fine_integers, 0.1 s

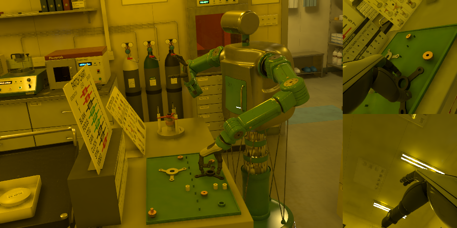R 377 -251 347, 93 0 36, -36 0 93, 96, tips 15 -12 123, 21 106 124, 4 106 125. L 518 392 23, 0 0 -100, -76 65 0, 31, tips 15 -15 124, 15 -79 125, 6 -43 74. Base. Camera 1129 1519 702, -36 -88 -31, -91 40 -8
37663,-25123,34735,9302,9310,13625,9600,1504,-1208,12306,2122,10569,12423,405,10637,12531,51757,39181,2302,13178,-28468,38,3144,1475,-1460,12440,1467,-7881,12539,636,-4327,7419,0,0,0

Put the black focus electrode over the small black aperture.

37658,-25121,34736,9302,9309,13626,9600,1500,-1198,12309,2123,10560,12426,403,10630,12534,51751,39188,2322,13179,-28469,36,1747,1474,-2294,12439,1467,-7046,12539,667,-4349,7390,5,-5,1
